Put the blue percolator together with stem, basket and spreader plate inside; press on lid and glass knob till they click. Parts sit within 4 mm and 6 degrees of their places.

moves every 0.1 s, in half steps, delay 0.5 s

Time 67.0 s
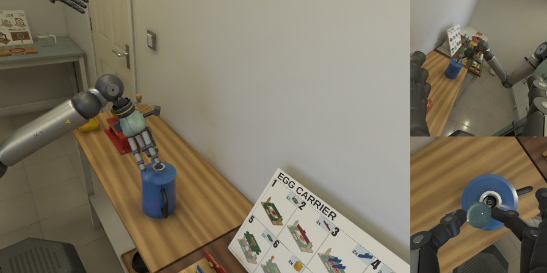C532 R468641433546589501502500400029t500476644i523578645m500523646r477589640e372624388 L368549556562512423433458439126t500576645i523426647m500426647r477426647e246538573

hold
hold
R499510497
R496518498
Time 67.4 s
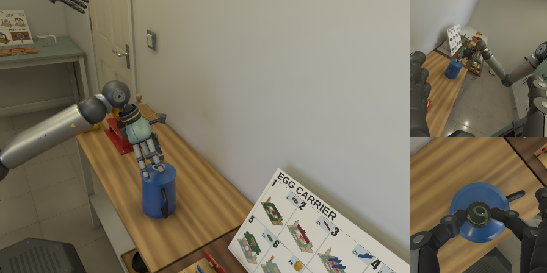C532 R470644431547589499498500400029t500476644i523578645m500523646r477589640e373623386 L368549556562512423433458439126t500576645i523426647m500426647r477426647e246538573

R494522498
R497520497
R499518497
R498516499
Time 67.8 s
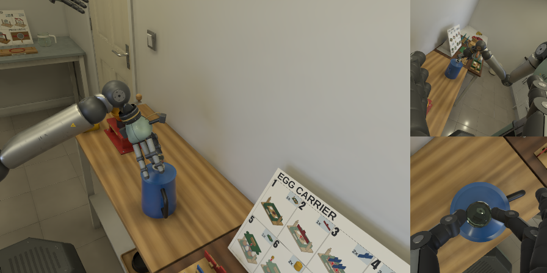C532 R470644431546589499498500400029t500476644i523578645m500523646r477589640e373623386 L368549556562512423433458439126t500576645i523426647m500426647r477426647e246538573

R498518499
R499524497
hold
hold
